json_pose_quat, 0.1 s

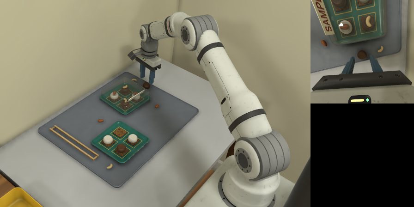R 686 -303 854, 0 0 -100, 99 -14 0, 46. Base. Camera -72 684 1774, 44 -62 -65, -78 -63 7
{"arm": {"position": [0.686, -0.303, 0.854], "rotation": [0.001, -0.756, -0.655, 0.000], "gripper": 0.046}, "base": [0.000, 0.000, 0.000]}

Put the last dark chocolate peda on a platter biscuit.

{"arm": {"position": [0.686, -0.302, 0.832], "rotation": [0.003, -0.756, -0.655, 0.001]}}
